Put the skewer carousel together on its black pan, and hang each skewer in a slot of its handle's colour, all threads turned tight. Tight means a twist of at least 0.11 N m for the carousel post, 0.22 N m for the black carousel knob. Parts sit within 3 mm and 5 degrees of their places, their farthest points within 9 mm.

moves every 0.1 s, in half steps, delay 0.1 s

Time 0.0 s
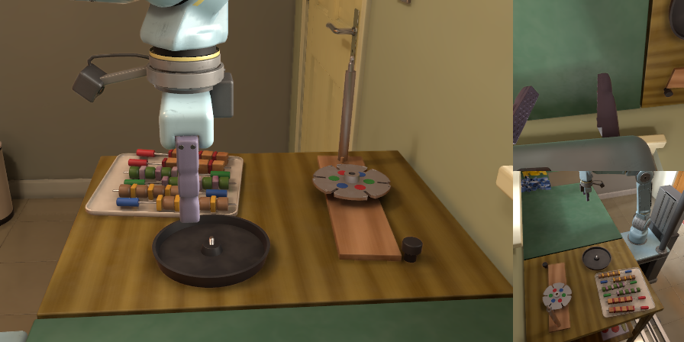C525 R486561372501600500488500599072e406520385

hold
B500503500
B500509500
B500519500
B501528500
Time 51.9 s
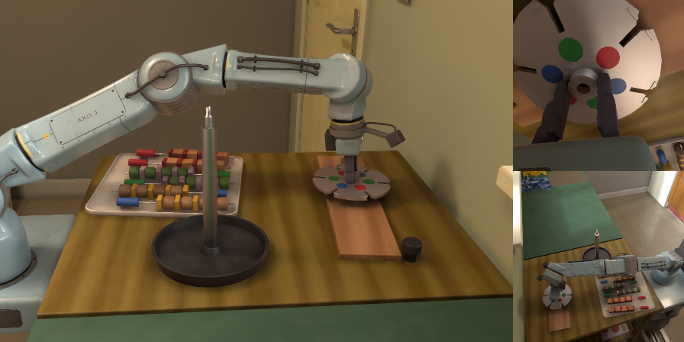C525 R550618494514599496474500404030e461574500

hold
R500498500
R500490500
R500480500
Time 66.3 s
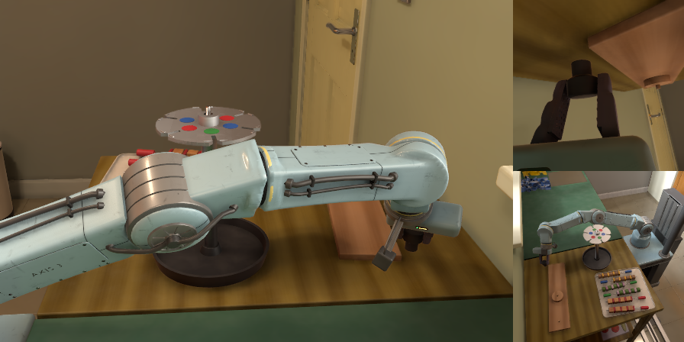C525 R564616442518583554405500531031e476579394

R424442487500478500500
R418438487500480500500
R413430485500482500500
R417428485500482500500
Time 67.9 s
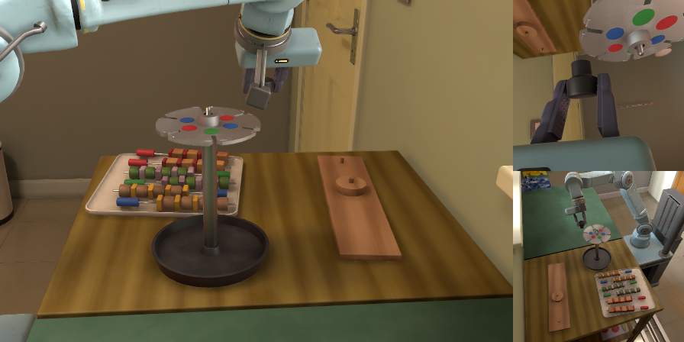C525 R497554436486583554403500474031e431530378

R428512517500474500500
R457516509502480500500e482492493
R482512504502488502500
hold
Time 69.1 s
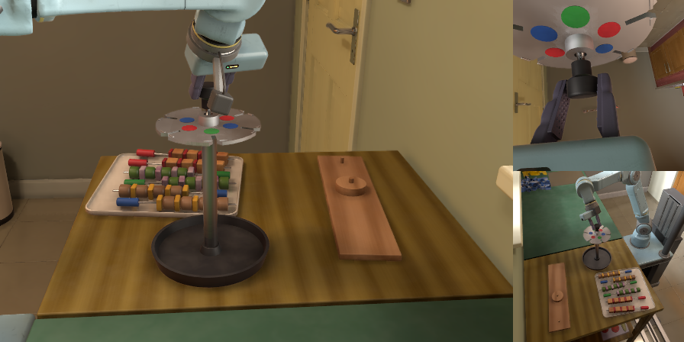C525 R481560440474582551411500454031e422525377

hold
R500500500
hold
R500502500
R500506500
R500506500
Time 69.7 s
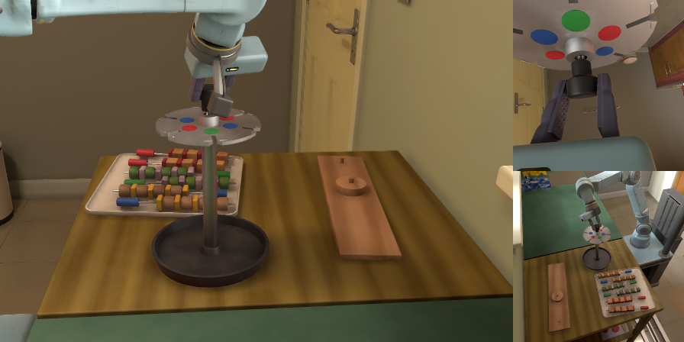C525 R481561440474582550411500454031e422525377

R500504500500504500500
R501506504498522500500
R501506506498542500500
R502506508500552500500
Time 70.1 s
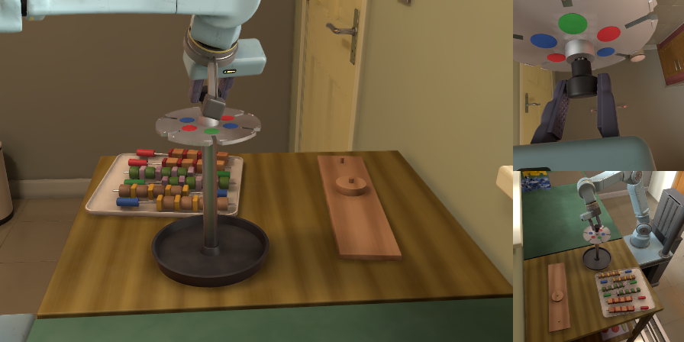C525 R481561441480582553407500464031e420524378

R501506506500550500514
R495504503498532500500
R490500500496508501500
R493498495487478497500
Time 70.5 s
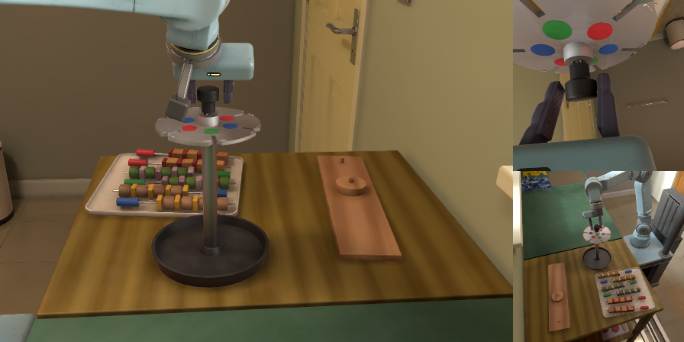C525 R480561442495582556400500492045e408520382

R498500490476454495500
R504502489470442492500
R503502487469442488500
R504502489472442485500
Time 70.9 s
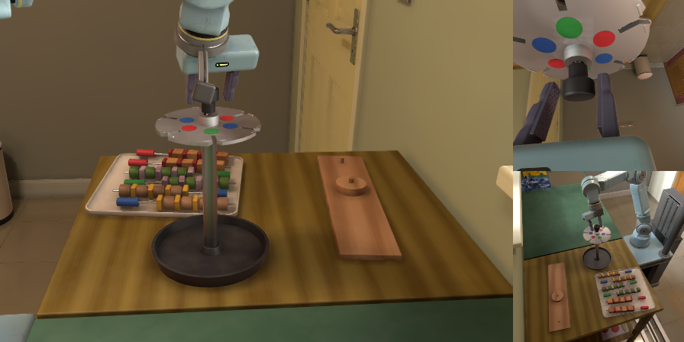C525 R480561439484592537409500459045e416522382

R506502489474442483500
R508502488475442479500
R508500490479440476500
R511500492480440473500
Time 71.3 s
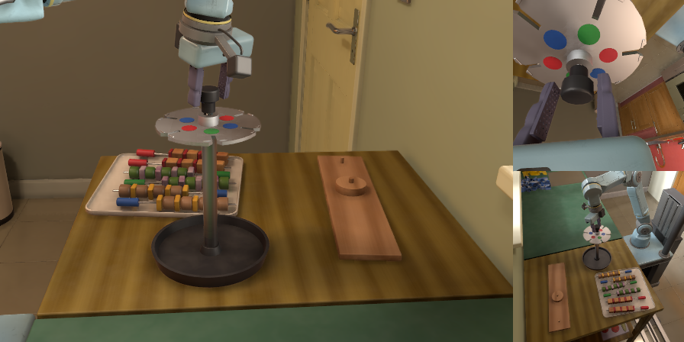C525 R481562437487599511435500424045e423525384

R511502492485446475500
R505500495491466486500
hold
hold
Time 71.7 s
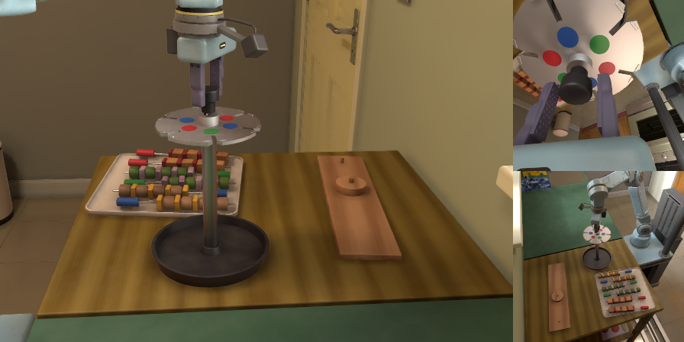C525 R483562436500600500463500407045e421524385

hold
hold
hold
R501500506500500498460
R502500512500506498460
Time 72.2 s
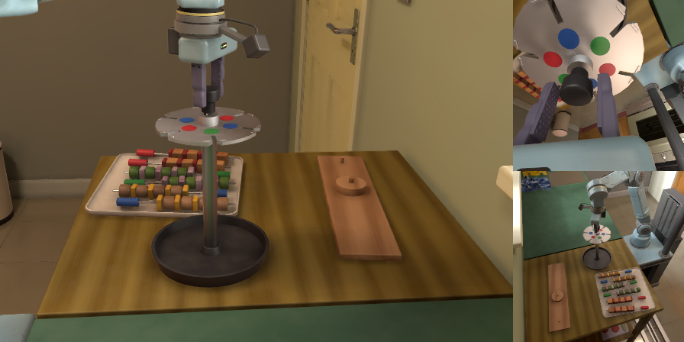C525 R483562436499600500463500407045e421524385

R500500512500530500460
R495500507500558500467
R491500508500580500500
R492500510500592500500
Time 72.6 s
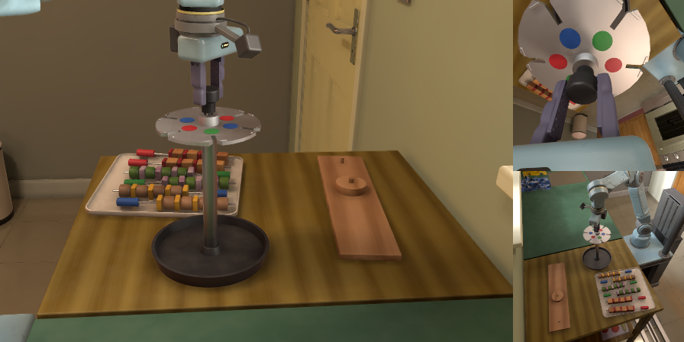C525 R483562438500600500443500418031e421524387

R494500511500598500500
R496502511500598500500
R499502513500598498500
R500502512500596498500
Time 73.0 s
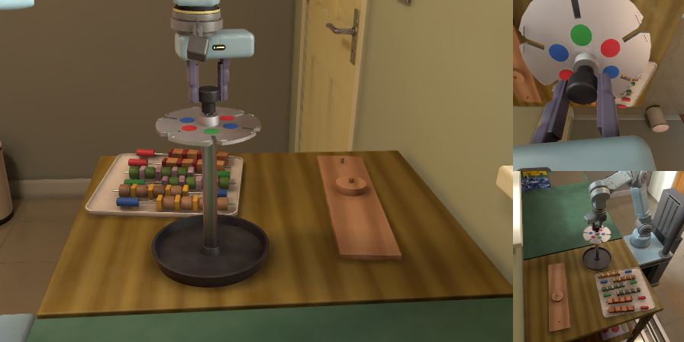C525 R481562440500600500403500476031e418523390

R503500514500596500500e504502507
R505502513500598500500e508504509
R506502511500600498500
R508502511500602498500
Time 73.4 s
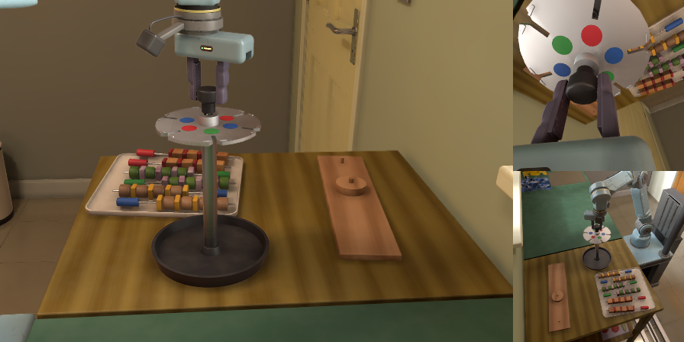C525 R482562443500600501412500547031e418523393

R512502508498602500500
R513502505498602500500
R513502503498604500500
R515502501498606500500
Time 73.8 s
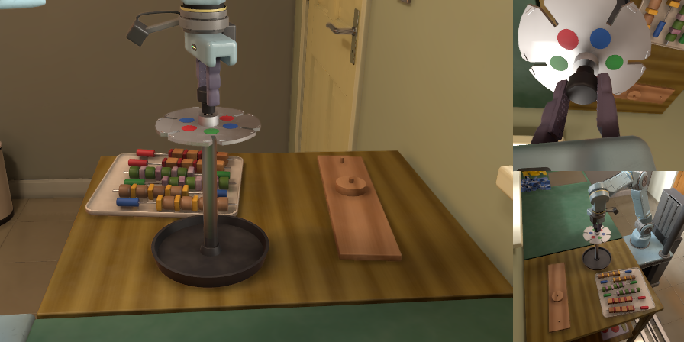C525 R484562445501600501469499595031e419524396

R514502497498604500500
R513502495498606500500
R511502494498604500500
R511502492498604500500
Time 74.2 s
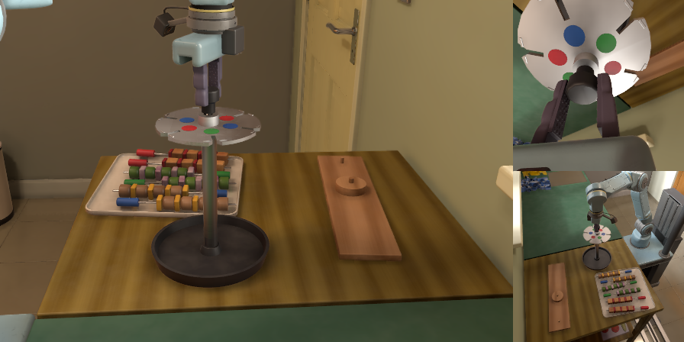C525 R487562444501600501547499588031e420525399

R508502490498606500500e502500502
R506502489498606500500
R503502487500606500500
R499502486500606500500
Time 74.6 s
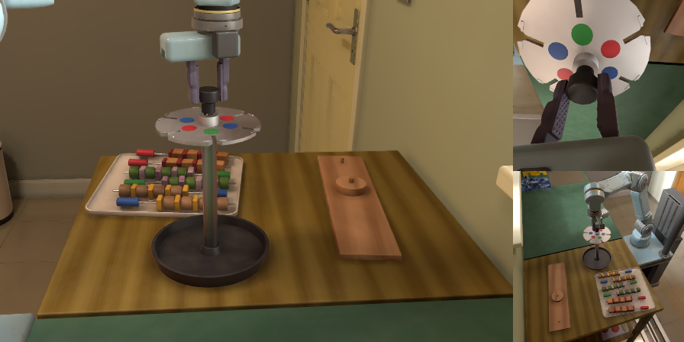C525 R489562442501600500596499529031e420525400

R497502486500604502500
R496502489500604500500
R494502489500602500500
R492502491500600500500
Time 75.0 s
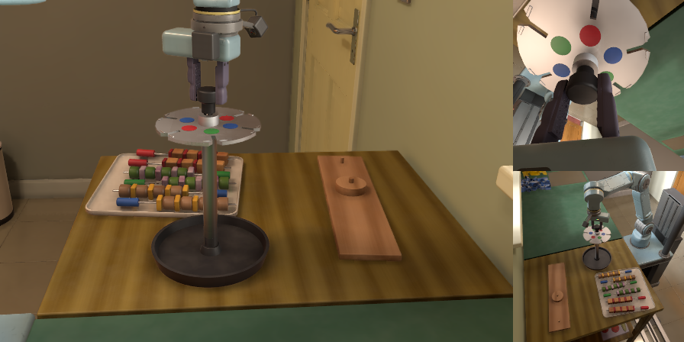C525 R488562439501600499587499451031e418524400

R490502492500600500500
R489502494500590500500
R491502498500578500500
R494502499500552500500
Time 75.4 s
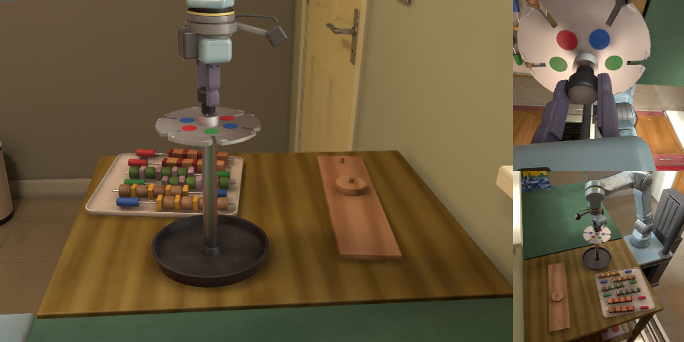C525 R486562437500600500532500405031e414523401

hold
hold
R502502500500500500515
hold
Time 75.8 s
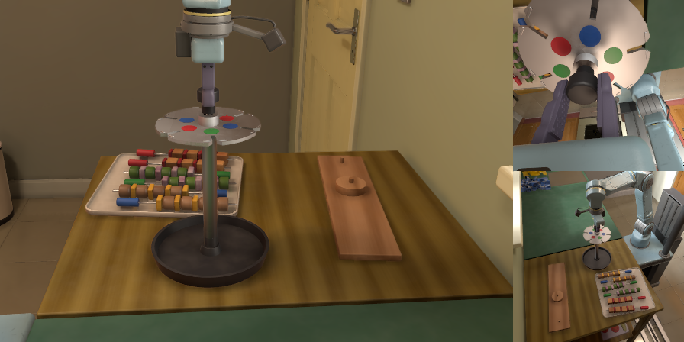C525 R485562437500600500510500400031e413522401

R500500500
hold
R500498502500498500500
R504500497500480500500
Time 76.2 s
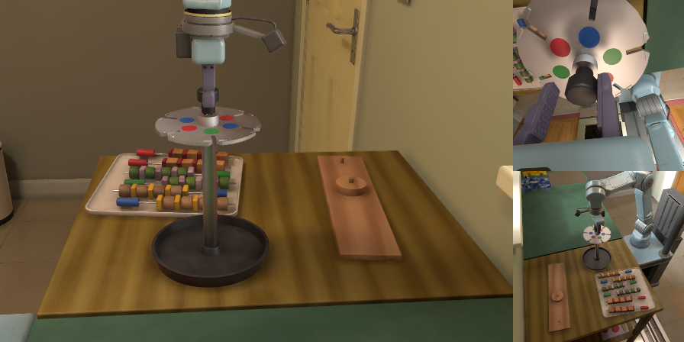C525 R485562437500600500510500400046e413522401

R509500492500452500500
R513500495500426500500
R517500505500410500500
R517500511500402500500
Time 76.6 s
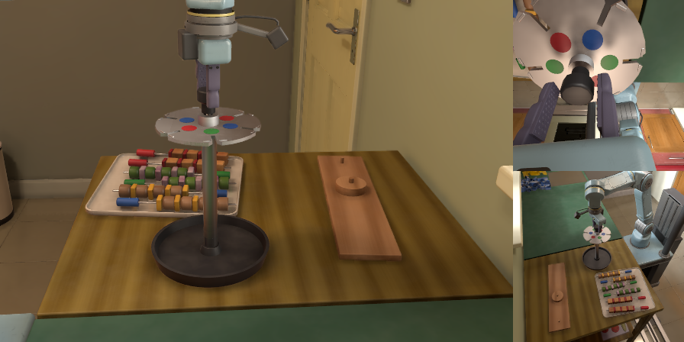C525 R487562436500600499542499409046e415523401

R513500514500400502500e523510495
R509500514500398502500
R508500517500396500500
R504500520500396500500
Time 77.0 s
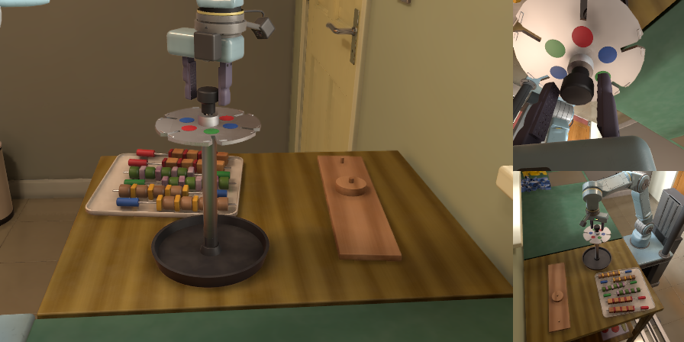C525 R490562439500600500593500462046e420525400

R500500520500396500500
R496502519500394500500
R492500518500394500500
R489500515500396502500
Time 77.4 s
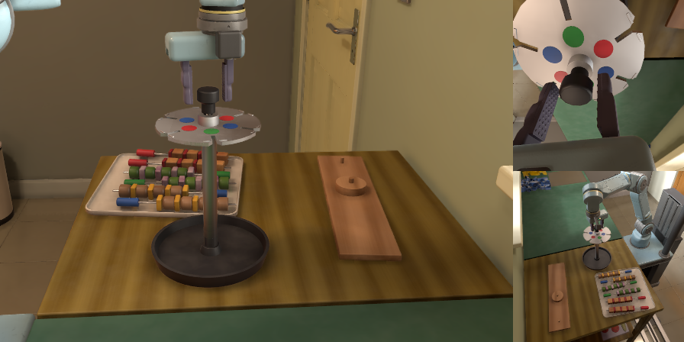C525 R490562443501600500592499540046e422526400

R486500513500394502500
R484500510500394500500
R481500506500394500500e495496485
R480500504500396500500e494496483
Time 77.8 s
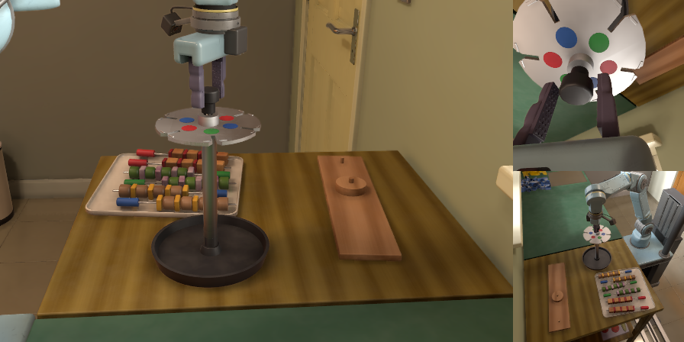C525 R487562446501600500535499594046e421525399

R482500500500396500500
R481500496500398500500
R482500492500398500500
R485500489500400500500
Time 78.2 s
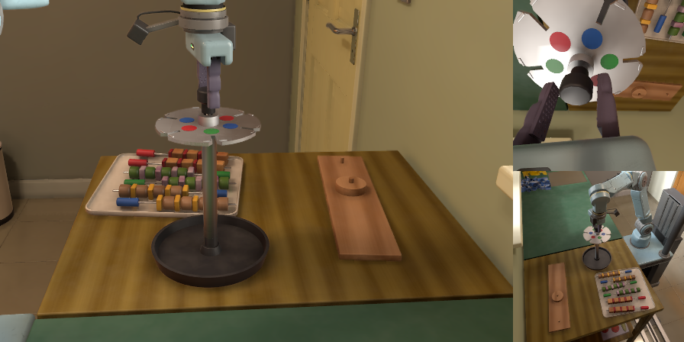C525 R483562446501600500459500591046e420524396

R487500486500402500500
R490500484500402500500
R492500483500404500500
R496498482500404500500
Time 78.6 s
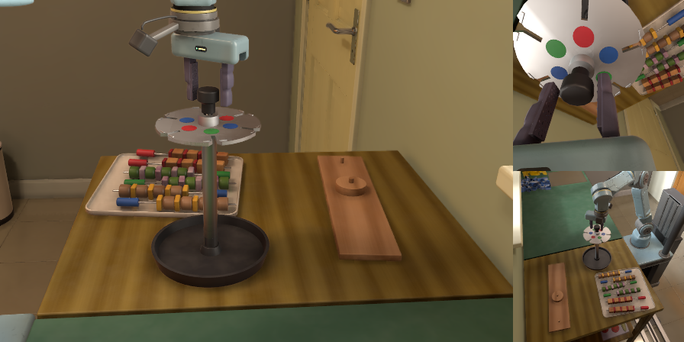C525 R480562443501600500408500539046e417523393

R500500482500404502500
R503500483500404502500e506502480
R507500484500404500500e510504480
R509500484500404500500
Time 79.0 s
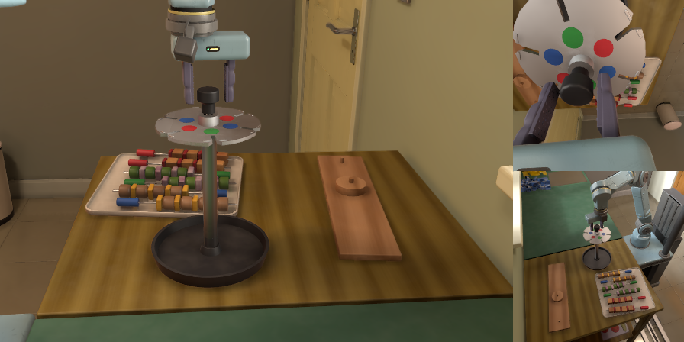C525 R480562439500600500406500467046e417523389

R512500487500404500500
R514500491502406500500
R515500495500418500500
R513500501500438500460
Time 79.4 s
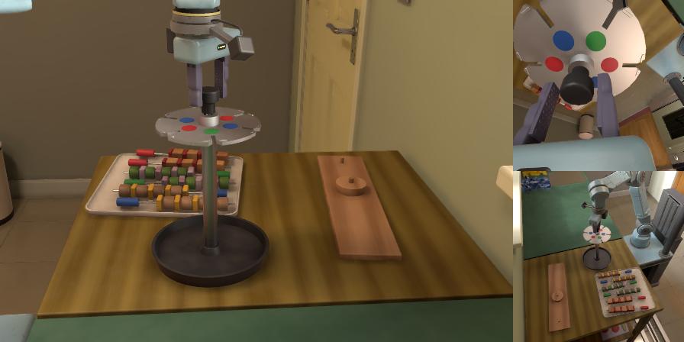C525 R482562436500600500451500413046e419524386

R508500507500468500460
R503500505500490500460
R500500502500498500468
hold
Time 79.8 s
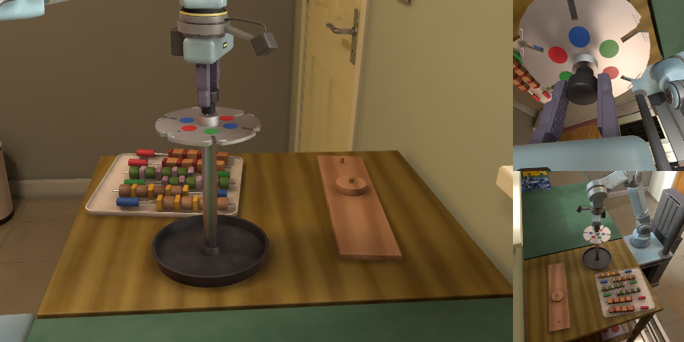C525 R484562437500600500478500402032e423525386

hold
hold
hold
R496500503500530500500
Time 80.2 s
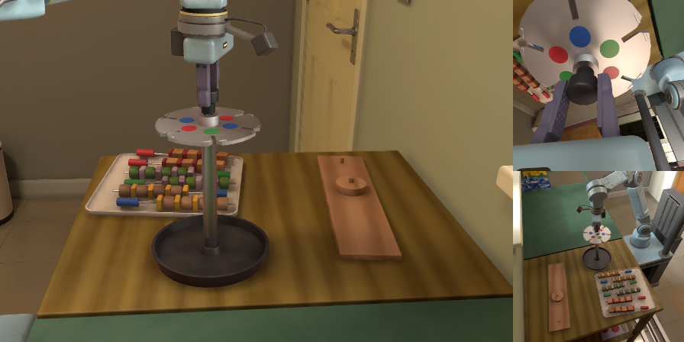C525 R484562437500600500478500402031e423525386

R491500504500562500500
R489500506500582500500
R489500508500592500500
R492500510500598500500
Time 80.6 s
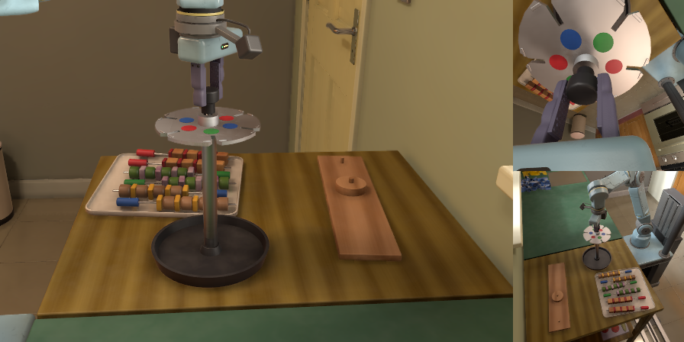C525 R483562438500600500442500418031e420524387

R492500512500598500500
R495500513500598500500
R499500515500598500500e500500508
R501500514500598500500e504502507
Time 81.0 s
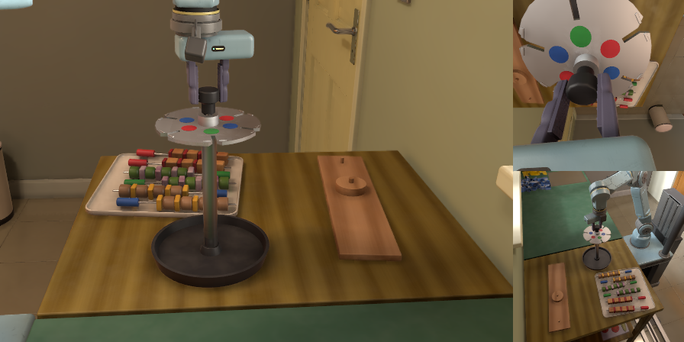C525 R481562440500600500402500478031e418523390

R503500514500596500500
R505500513500598498500
R509500512500600500500
R510500510500602500500
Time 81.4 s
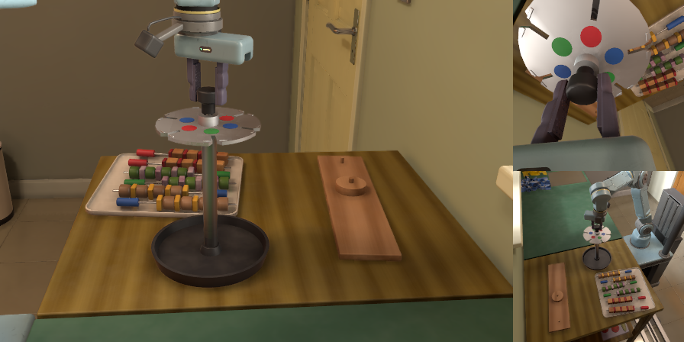C525 R481562443500600501413500550031e418523393

R512500510500600498500
R513500505500602498500
R515500503500602500500
R515500501498604500500
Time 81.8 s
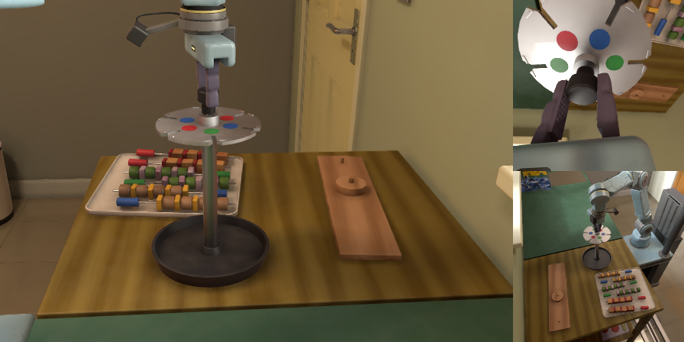C525 R484562445501600501472499596031e419524396

R514500497498602500500
R513500495500602500500
R513500493498604500500
R510500490498606500500e505502503
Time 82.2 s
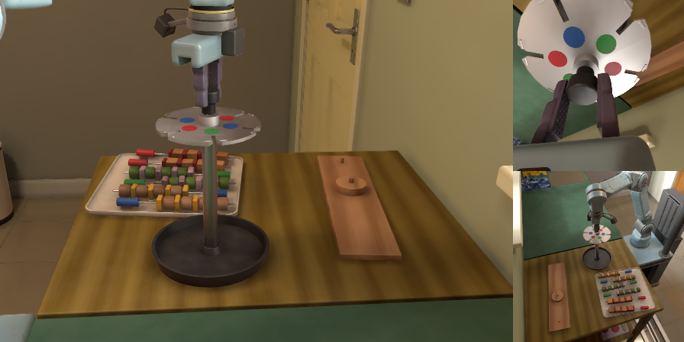C525 R487562444501600501548499588031e420525399

R508500488498608500500
R505500487500606500500
R503500485500604500500
R501500485500602500500
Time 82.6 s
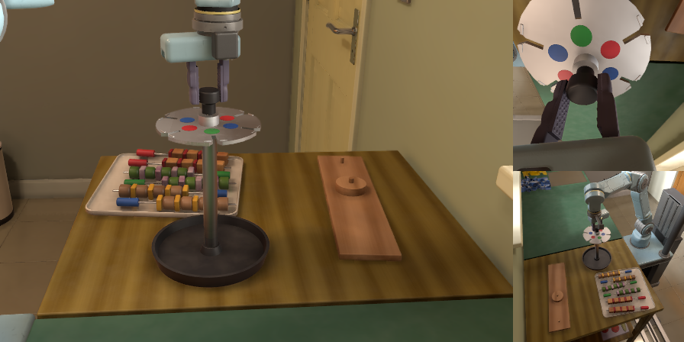C525 R489562442501600500597499526031e420525400

R497500486500602500500
R495500487500602500500
R491502488500602500500
R490500490500602500500
